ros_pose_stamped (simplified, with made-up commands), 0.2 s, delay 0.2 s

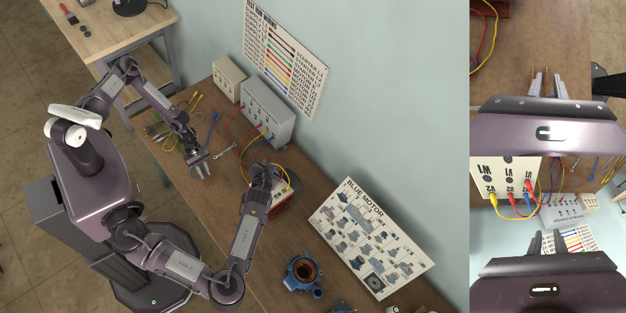R 601 -125 323, 53 57 -62, -53 80 29, 23. L 416 80 65, 6 -58 -81, -100 -10 0, 23. Base. Camera 189 -616 1520, 23 43 -87, 87 -48 0
right_pose: {position: {x: 0.6009, y: -0.1252, z: 0.3234}, orientation: {x: -0.200, y: 0.877, z: 0.245, w: 0.361}}
right_gripper: {position: 0.0235}
left_pose: {position: {x: 0.4159, y: 0.0803, z: 0.0650}, orientation: {x: 0.705, y: -0.640, z: 0.225, w: 0.205}}
left_gripper: {position: 0.0235}
base: {forward: 0.0000, left: 0.0000, turn_left: 0.000}

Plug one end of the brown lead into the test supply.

right_pose: {position: {x: 0.6011, y: -0.1253, z: 0.3233}, orientation: {x: -0.201, y: 0.877, z: 0.246, w: 0.361}}
left_pose: {position: {x: 0.4170, y: 0.0796, z: 0.0606}, orientation: {x: 0.706, y: -0.641, z: 0.223, w: 0.202}}
base: {forward: -0.0001, left: -0.0001, turn_left: 0.000}
